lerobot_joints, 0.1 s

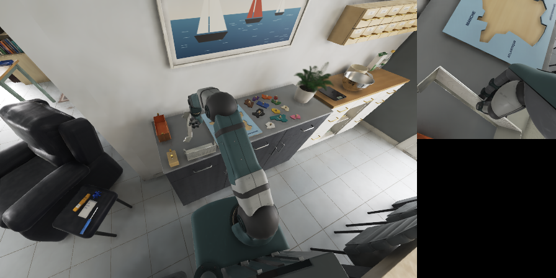R joints -10 52 75 46 106, 697 135 117, 17 61 -77, -1 -78 -63, 0, tips 16 39 124, 22 52 125, 4 53 125. Torso joints 804. Base. Head -12 52. Camera 15 158 809, 61 -13 -78, -21 -98 0
{"j1.pos": -9.5, "j2.pos": 51.6, "j3.pos": 75.1, "j4.pos": 45.9, "j5.pos": 106.2, "grip.pos": 0, "thumb_x.pos": 15.5, "thumb_y.pos": 39.0, "thumb_z.pos": 123.7, "index_x.pos": 21.9, "index_y.pos": 51.7, "index_z.pos": 124.9, "middle_x.pos": 3.9, "middle_y.pos": 53.1, "middle_z.pos": 124.7, "t1.pos": 804.1, "forward.pos": 0.0, "left.pos": 0.0, "turn_left.pos": 0.0, "pan.pos": -11.9, "tilt.pos": 51.6}

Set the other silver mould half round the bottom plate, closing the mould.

{"j1.pos": -8.9, "j2.pos": 50.4, "j3.pos": 77.6, "j4.pos": 41.8, "j5.pos": 91.4, "grip.pos": 0, "thumb_x.pos": 16.4, "thumb_y.pos": 49.9, "thumb_z.pos": 119.7, "index_x.pos": 20.6, "index_y.pos": 42.8, "index_z.pos": 121.1, "middle_x.pos": 4.2, "middle_y.pos": 49.8, "middle_z.pos": 122.8, "t1.pos": 804.2, "forward.pos": 0.1, "left.pos": 0.0, "turn_left.pos": 0.0, "pan.pos": -11.9, "tilt.pos": 51.6}
